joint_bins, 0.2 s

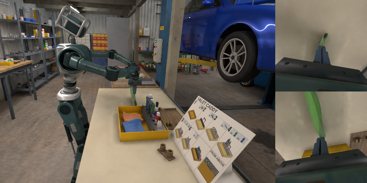R joints 75 26 -81 82 76 -90 -36, 519 -117 133, 0 0 -100, 100 0 0, 2. L joints 89 22 -102 80 -89 78 -32, 516 90 132, -1 0 -100, 100 0 -1, 2. Torso joints 489. Base. Camera 306 -1448 588, 17 93 -31, 99 -16 4

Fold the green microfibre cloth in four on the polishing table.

124 135 127 144 124 131 137 0 128 133 126 143 122 125 139 0 128 128 128 128
